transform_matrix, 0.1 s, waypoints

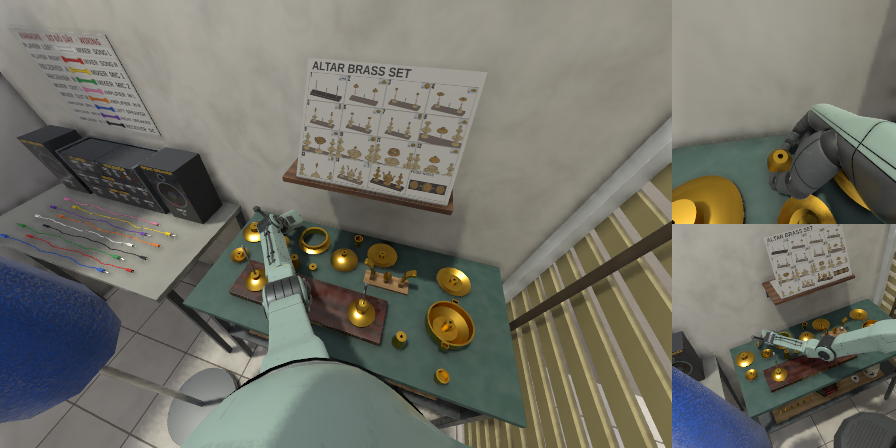R 892 47 32, 44 25 -87, 50 -87 0, 22, tips 19 27 148, 20 84 150, 8 52 78, -13 49 70. Base. Head -12 46. Camera 108 -17 832, 67 -15 -72, -21 -98 0
matrix: 0.749 0.499 0.436 0.892 0.433 -0.867 0.247 0.047 0.502 0.004 -0.865 0.032; gripper: 0.022; thumb: 0.019 0.027 0.148; index: 0.020 0.084 0.150; middle: 0.008 0.052 0.078; ring: -0.013 0.049 0.070
base: 0.000 0.000 0.000
head: -0.215 0.810

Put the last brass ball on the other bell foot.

matrix: 0.757 0.492 0.429 0.892 0.425 -0.871 0.247 0.047 0.495 -0.005 -0.869 0.033; gripper: 0.008; thumb: 0.021 0.044 0.145; index: 0.023 0.067 0.146; middle: 0.008 0.052 0.077; ring: -0.013 0.050 0.068
